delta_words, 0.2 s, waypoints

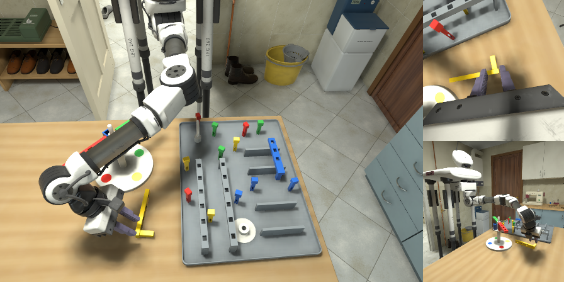R -168 697 274, 53 84 -4, -6 -1 -100, 28. Base. Camera 761, 4 78 63, 100 -5 0

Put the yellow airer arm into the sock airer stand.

R right 1 down 10 tipright 3 B500500500
